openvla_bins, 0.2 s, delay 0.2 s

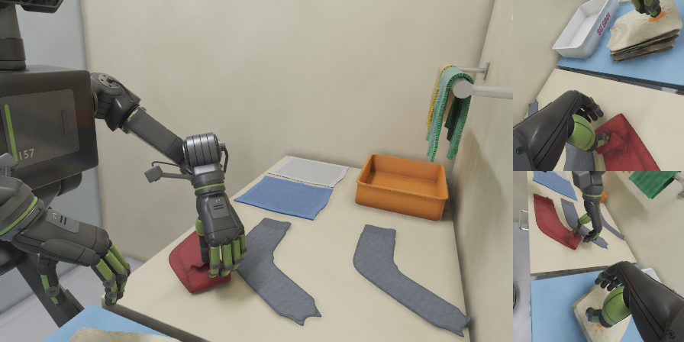R -241 171 518, -4 94 34, 93 -9 36, 48, tips 15 15 124, 21 78 126, 4 78 125, -13 79 121, -27 81 109. L -90 182 719, -13 88 45, -50 -45 74, 29, tips 15 -25 125, 21 -69 125, 4 -69 125, -13 -70 121, -28 -71 109. Base. Camera 1293, 5 -94 -34

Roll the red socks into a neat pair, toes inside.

128 128 128 128 128 128 128 128 128 128 128 128 128 128 128 128 128 128 128 128 128 128 128 128 128 128 128 130 76 128 128 128 128 128 128 128 128 128 128 128 128 128 128 128 128 128 128
